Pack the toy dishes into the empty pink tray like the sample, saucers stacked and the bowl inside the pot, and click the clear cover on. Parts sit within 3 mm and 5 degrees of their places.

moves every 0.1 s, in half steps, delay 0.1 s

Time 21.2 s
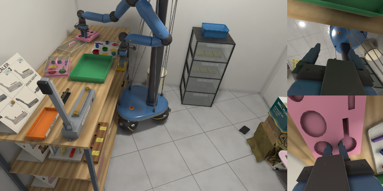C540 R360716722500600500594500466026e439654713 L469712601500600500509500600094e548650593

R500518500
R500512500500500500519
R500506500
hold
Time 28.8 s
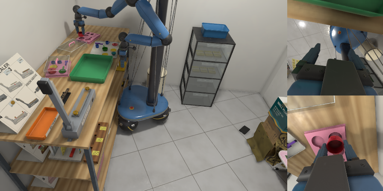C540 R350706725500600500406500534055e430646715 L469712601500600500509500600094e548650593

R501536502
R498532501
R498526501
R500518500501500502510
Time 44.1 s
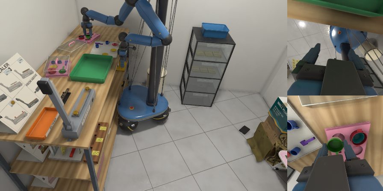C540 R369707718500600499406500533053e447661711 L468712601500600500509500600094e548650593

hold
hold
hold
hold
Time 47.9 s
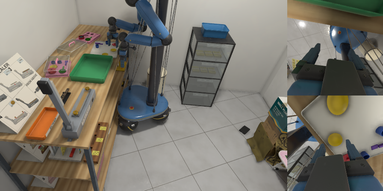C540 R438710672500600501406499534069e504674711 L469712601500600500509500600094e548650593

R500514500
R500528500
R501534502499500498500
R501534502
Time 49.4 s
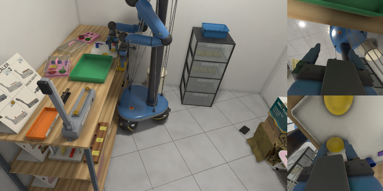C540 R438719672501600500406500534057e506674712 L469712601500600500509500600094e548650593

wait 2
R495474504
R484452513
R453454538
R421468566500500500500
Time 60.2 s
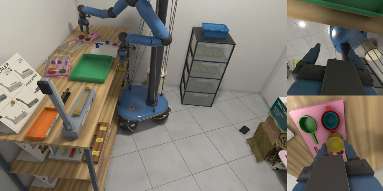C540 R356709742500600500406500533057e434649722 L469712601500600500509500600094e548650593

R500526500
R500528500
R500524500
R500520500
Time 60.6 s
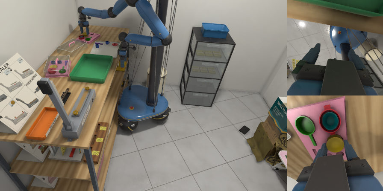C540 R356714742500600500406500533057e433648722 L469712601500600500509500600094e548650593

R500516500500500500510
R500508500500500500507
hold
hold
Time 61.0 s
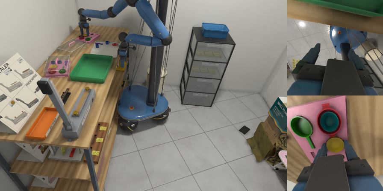C540 R356717742500600500406500533058e433648722 L469712601500600500509500600094e548650593

hold
hold
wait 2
R504480499
R512462493500502500495
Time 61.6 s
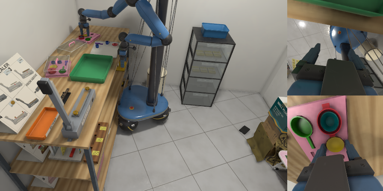C540 R356717742500600500406500533064e433648722 L469712601500600500509500600094e548650593

R542464477498512501500
R576476459500524500484
R598490448500536500500
R606496443500542500487
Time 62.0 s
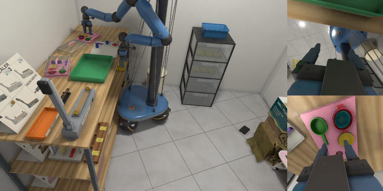C540 R371710734499600500413499549048e449661717 L469712601500600500509500600094e548650593

R607500440499548498500
R608502442499550498500
R608502442499550498500
R606502443499550498500
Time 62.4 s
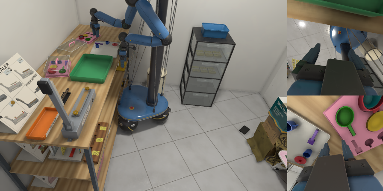C540 R392710722499600500433499574043e466669711 L469712601500600500509500600094e548650593

R605502443497546499500
R599500446497538499500
R578500458499528498500
R552502473499516498500
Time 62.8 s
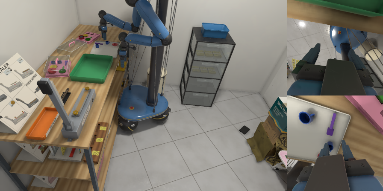C540 R413709710499600500459500591043e488674707 L469712601500600500509500600094e548650593

R526502485499508498500
hold
hold
hold
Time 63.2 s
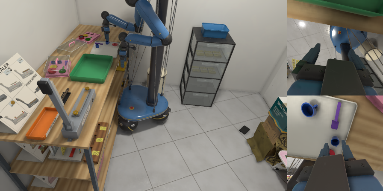C540 R418710707500600500464500593043e495675706 L469712601500600500509500600094e548650593

R502518499
R502534499500502500500
R502534499
R500524500
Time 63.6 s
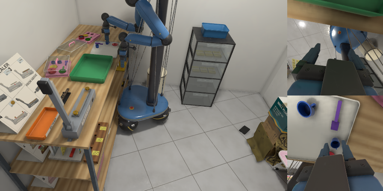C540 R418715707500600500465500594043e496675706 L469712601500600500509500600094e548650593

R500512500
hold
R500500500
R500500500500500500483
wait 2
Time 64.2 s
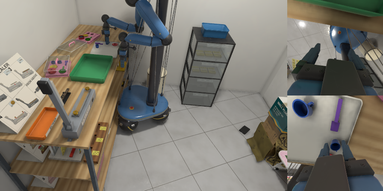C540 R418717707500600500465500594043e497675706 L469712601500600500509500600094e548650593

hold
hold
hold
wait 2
R495474504500498500500
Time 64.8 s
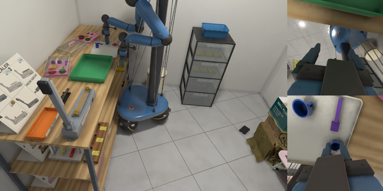C540 R418717707500600500465500594031e497675706 L469712601500600500509500600094e548650593

R484454513500494500500
R453460538500482500500
R421476566500472500500
R405482581499464498500
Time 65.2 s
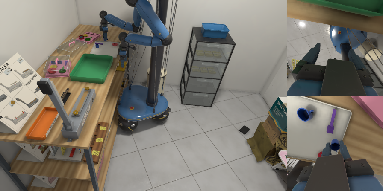C540 R411709713500600500456500590031e490675707 L469712601500600500509500600094e548650593

R399484583500456500500
R401490582503454501500
R402496584503452501500
R401498582501452502500
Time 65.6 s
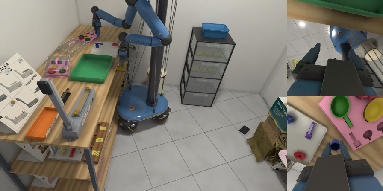C540 R389707732501600499429501571031e467670713 L468712601500600500509500600094e548650593

R401498582501454502500
R403500581501458502500
R408500577501464504500
R429500558501474504500
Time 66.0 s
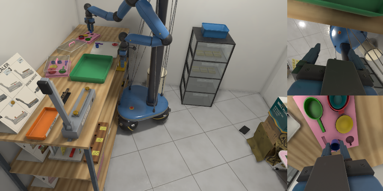C540 R366707752501600499409501541031e441653726 L468712601500600500509500600094e548650593

R451500539503484501500
R475500519
R493498505501498502500
hold
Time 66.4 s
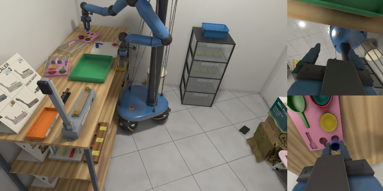C540 R359707758500600500406500534031e434646730 L469712601500600500509500600094e548650593

hold
hold
hold
R502518499
R502534499
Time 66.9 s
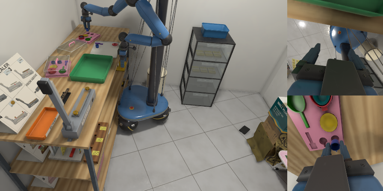C540 R359707758500600500406500534031e434647730 L469712601500600500509500600094e548650593

R500536500
R498530501
R500526500
R502520499500500500510
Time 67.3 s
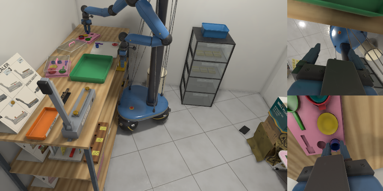C540 R359716758500600499406500534031e433646730 L469712601500600500509500600094e548650593

R502510499500500500507
hold
hold
hold
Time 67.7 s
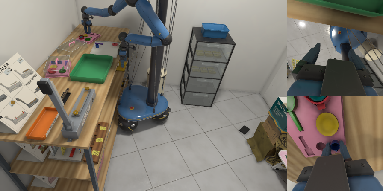C540 R360717758500600500406500534035e433646730 L469712601500600500509500600094e548650593

hold
hold
hold
R500480500
R502462495
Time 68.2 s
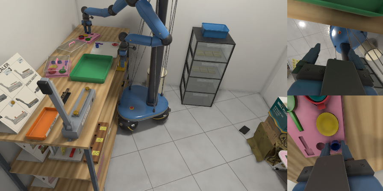C540 R360717758500600499406500534038e433646730 L469712601500600500509500600094e548650593

R518464465500492500500
R537476431500482500503
R549490407502472499500
R556496396500462500505
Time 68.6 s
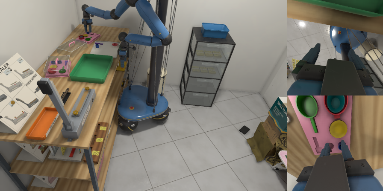C540 R366710745500600500402500522038e443656722 L469712601500600500509500600094e548650593

R560500392500456500500
R560502392499452498500
R558502391499450498500
R558502391499450498500
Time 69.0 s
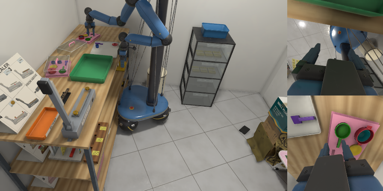C540 R379710721500600501401500486043e457666711 L469712601500600500509500600094e548650593

R559502393499450498500
R559500393497452499500
R557500395497456499500
R553502401500462500500
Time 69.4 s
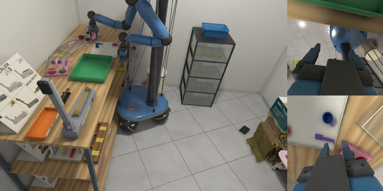C540 R391710697500600500412500452043e469670704 L469712601500600500509500600094e548650593

R541502424500474500500
R528500450499484498500
R514500475
hold
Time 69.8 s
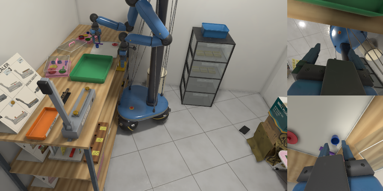C540 R398710685500600501419501441043e473672701 L469712601500600500509500600094e548650593

hold
hold
R499518498498498501500
R499534498
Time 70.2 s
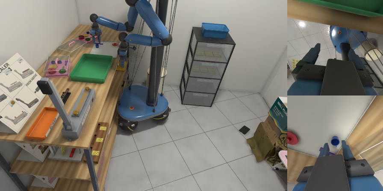C540 R398711685500600500420500440043e473672702 L469712601500600500509500600094e548650593

R500534500500498500500
R500524500
R500512500
hold
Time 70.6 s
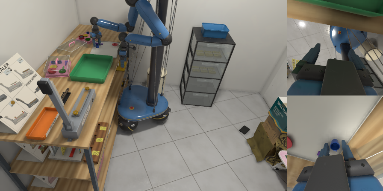C540 R398717685500600500420500440043e474672702 L469712601500600500509500600094e548650593

R500500500
R500500500500500500483
hold
hold
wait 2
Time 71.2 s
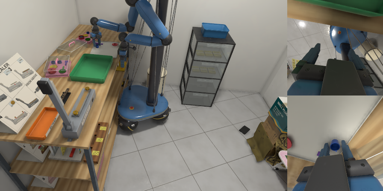C540 R398717685500600500420500440035e474672702 L469712601500600500509500600094e548650593

hold
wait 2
R498476505500502500500
R494454517500506500500
R479452551500520500500
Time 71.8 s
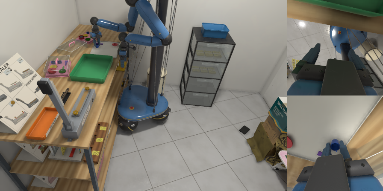C540 R397715686500600500420500440031e474672702 L469712601500600500509500600094e548650593

R466464587500534500500
R458480607500544500500
R454494613502550499500
R453498614502552499500
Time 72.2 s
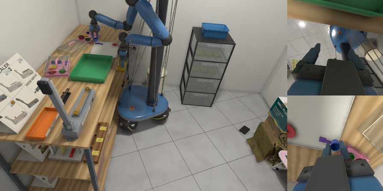C540 R391707702500600499408499460031e468670705 L469712601500600500509500600094e548650593

R453500615500554500500
R455500615500556500500
R454500613503554501500
R454500613503548501500
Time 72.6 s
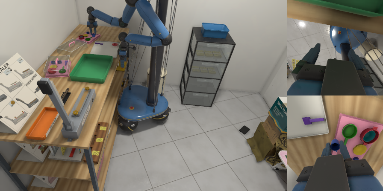C540 R381707728500600499400500501031e457666714 L469712601500600500509500600094e548650593

R458500605502540499500
R467498580502528499500
R478498552503518501500
R489500526
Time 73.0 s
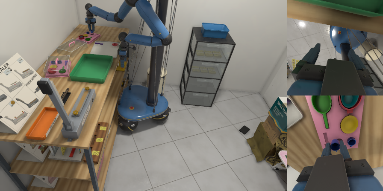C540 R373707750501600499405501531031e447658724 L468712601500600500509500600094e548650593

hold
hold
hold
R500516500
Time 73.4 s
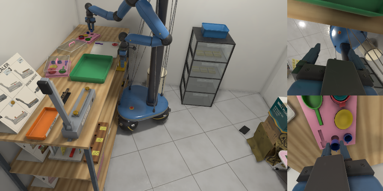C540 R371707753500600500406500534031e446657725 L469712601500600500509500600094e548650593

R500534500
R502536499
R500532500
R499526498
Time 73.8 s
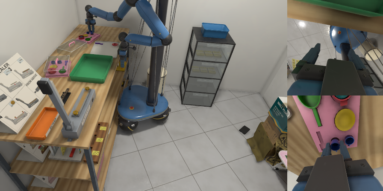C540 R371714753500600500406500534031e446658725 L469712601500600500509500600094e548650593

R499518498498500501510
R500510500498500501507
hold
hold
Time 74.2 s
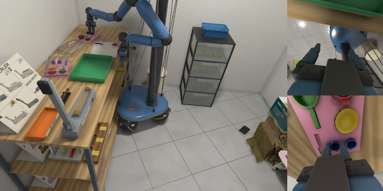C540 R371717753500600499406500534031e446657725 L469712601500600500509500600094e548650593

hold
hold
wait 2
R501474497
R504452490502506499496
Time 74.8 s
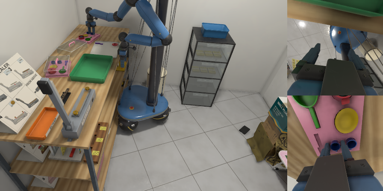C540 R371717753500600499406500534038e446658725 L469712601500600500509500600094e548650593

R516448453502530499500
R528456414500554500488
R539474396500570500500
R546490394500580500500
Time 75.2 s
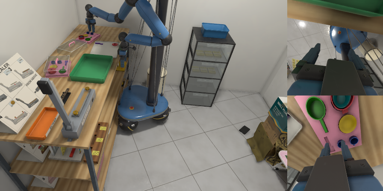C540 R374707743500600500416500554037e450661720 L468712601500600500509500600094e548650593

R552500398497582499500
R558504402497582499500
R565506403499580498500
R567510409499574498500
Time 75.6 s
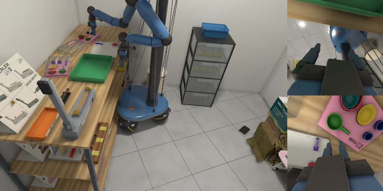C540 R387706718500600501469499595026e465669709 L469712601500600500509500600094e548650593

R554518431497554499500
R537522457498534501500
R518516480
R507506495499504498500
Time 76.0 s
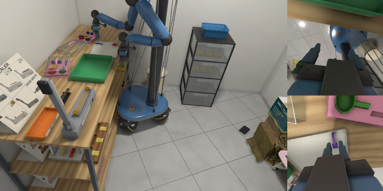C540 R396709705499600501503499600026e473672706 L469712601500600500509500600094e548650593

hold
hold
R499514498
R499528498
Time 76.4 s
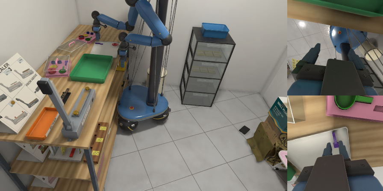C540 R397710705500600500505500600026e474672706 L468712601500600500509500600094e548650593

R500534500
R500534500
R500528500
R500520500
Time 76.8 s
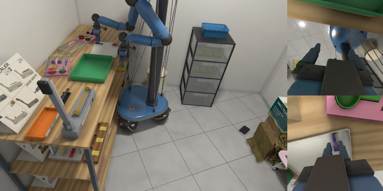C540 R397717705500600500505500600026e475672706 L469712601500600500509500600094e548650593

hold
hold
R502500499498500501481
hold
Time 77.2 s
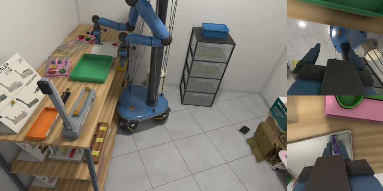C540 R397719705500600500505500600026e476673706 L469712601500600500509500600094e548650593

hold
hold
hold
hold
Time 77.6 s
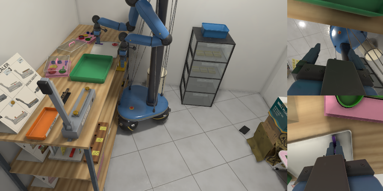C540 R397719705500600499505501600009e476673706 L469712601500600500509500600094e548650593

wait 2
R498476505500496500500
R493456516502488499500
R483454543502464499500
R473464569500440500500
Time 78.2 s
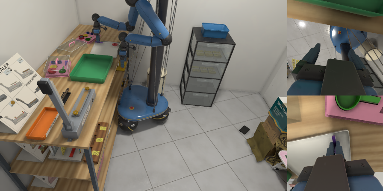C540 R396713707500600500497500600009e473672707 L469712601500600500509500600094e548650593

R470478576500428500500
R470490576500424500500
R472498576500424500500
R472500576500426500500
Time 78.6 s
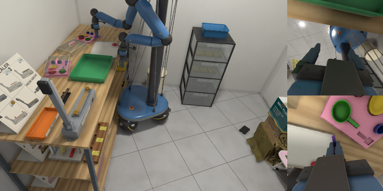C540 R390709724500600499445501584009e465669712 L469712601500600500509500600094e548650593

R470498576503426501500
R470498576503430501500
R476500565500448500500
R482500548501468502500
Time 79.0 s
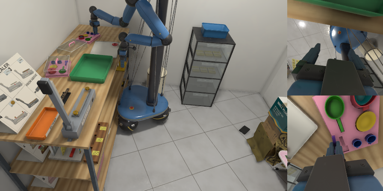C540 R384709741500600500410501544009e458665719 L469712601500600500509500600094e548650593

R490498523503484501500
hold
hold
R502500499
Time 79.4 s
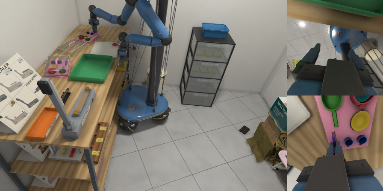C540 R382709746500600500406500534009e456664720 L469712601500600500509500600094e548650593

R500502500
R500514500
R500526500
R500528500
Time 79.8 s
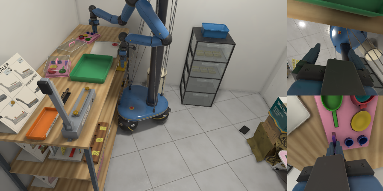C540 R382711746500600500406500534009e457665720 L469712601500600500509500600094e548650593

R500524500
R500518500
R500514500500500500507
R500508500
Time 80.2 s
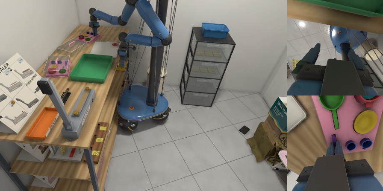C540 R382716746500600500406500534009e457665720 L469712601500600500509500600094e548650593

hold
hold
hold
hold
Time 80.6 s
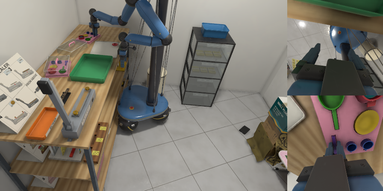C540 R382717746500600500406500534016e457665720 L469712601500600500509500600094e548650593

hold
hold
R504480499
R512462491498500501503
R539464469
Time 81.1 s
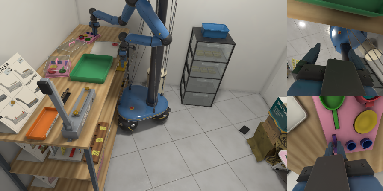C540 R382714745500600500406500534016e457665720 L469712601500600500509500600094e548650593

R573478445500500500511
R592490433
R599496429500500500509
R598500427
